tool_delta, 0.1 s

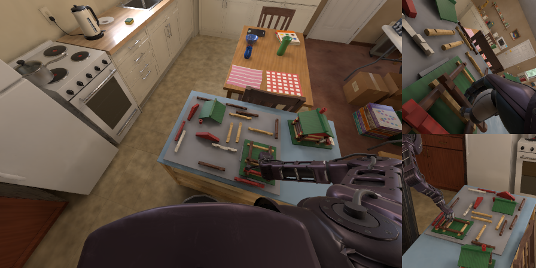R 321 702 232, 21 98 -4, 29 -2 96, 13, tips 13 26 104, 20 52 105, 6 52 105, -9 35 48, -18 35 43. Base. Head -2 60. Camera 1586, 0 86 50, 100 0 0

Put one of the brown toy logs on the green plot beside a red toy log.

R502498509494498499487t501511496i499494498m500494498r500500500l501499500 B500500500
